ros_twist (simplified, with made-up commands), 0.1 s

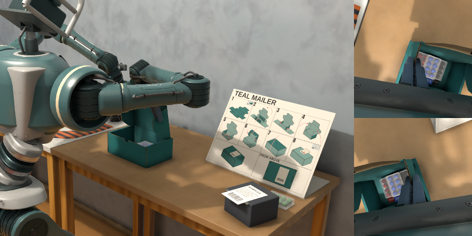R 477 -96 176, 43 -4 -90, -16 -99 -3, 3. L 482 88 176, 44 2 -90, 11 -99 3, 3. Base. Camera -687 -1159 684, 73 61 -31, 65 -76 4

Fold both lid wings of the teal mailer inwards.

right_twist: {linear: {x: -0.074, y: -0.002, z: -0.073}, angular: {x: -0.05, y: -0.94, z: 0.03}}
right_gripper: {position: 0.006}
left_twist: {linear: {x: -0.075, y: 0.001, z: -0.071}, angular: {x: -0.01, y: -0.90, z: -0.04}}
left_gripper: {position: 0.005}
cmd_vel: {linear: {x: 0.000, y: 0.000}, angular: {z: 0.00}}
